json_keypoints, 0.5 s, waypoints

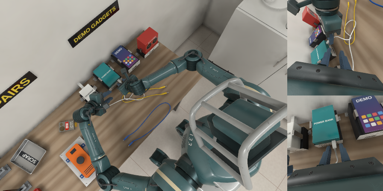R 583 7 52, 66 1 -75, 1 -100 1, 27. L 557 112 100, 14 -77 -62, -55 46 -70, 27. Base. Camera 170 222 1053, 25 -23 -94, -73 -69 -3
{"right": {"points": [503.2, 6.6, 141.6, 582.3, 30.9, 51.5, 583.0, -16.4, 51.8]}, "left": {"points": [540.0, 205.0, 174.2, 544.1, 122.9, 83.6, 569.9, 101.3, 116.7]}, "base": [0.0, 0.0, 0.000]}

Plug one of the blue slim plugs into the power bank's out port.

{"right": {"points": [466.3, -21.4, 202.1, 518.5, 49.8, 117.5, 533.1, 7.1, 103.7]}, "left": {"points": [434.9, 261.4, 183.3, 424.1, 189.1, 85.3, 466.1, 175.5, 102.0]}, "base": [0.2, 0.1, 0.000]}
